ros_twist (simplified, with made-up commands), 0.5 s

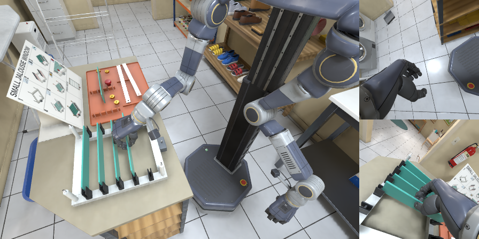R 514 -158 978, 4 -8 -100, 90 -44 7, 0, tips 14 39 124, 24 53 125, 7 54 125, -9 40 60, -20 38 56. L 150 349 706, -42 0 -91, -91 0 42, 38, tips 15 -20 124, 21 -73 125, 4 -74 125, -12 -74 122, -28 -76 110. Base. Camera 614 228 1547, -44 -47 -77, -75 67 1

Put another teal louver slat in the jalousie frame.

right_twist: {linear: {x: -0.002, y: -0.007, z: -0.043}, angular: {x: 0.00, y: 0.00, z: 0.00}}
right_gripper: {position: 0.000}
right_thumb: {thumb_x: 0.000, thumb_y: 0.000, thumb_z: 0.000}
right_index: {index_x: 0.000, index_y: 0.000, index_z: 0.000}
right_middle: {middle_x: 0.000, middle_y: 0.000, middle_z: 0.000}
right_ring: {ring_x: 0.000, ring_y: 0.000, ring_z: 0.000}
right_little: {little_x: 0.000, little_y: 0.000, little_z: 0.000}
left_twist: {linear: {x: 0.000, y: 0.000, z: 0.000}, angular: {x: 0.00, y: 0.00, z: 0.00}}
left_gripper: {position: 0.039}
left_thumb: {thumb_x: 0.000, thumb_y: 0.000, thumb_z: 0.000}
left_index: {index_x: 0.000, index_y: 0.000, index_z: 0.000}
left_middle: {middle_x: 0.000, middle_y: 0.000, middle_z: 0.000}
left_ring: {ring_x: 0.000, ring_y: 0.000, ring_z: 0.000}
left_little: {little_x: 0.000, little_y: 0.000, little_z: 0.000}
cmd_vel: {linear: {x: 0.000, y: 0.000}, angular: {z: 0.000}}
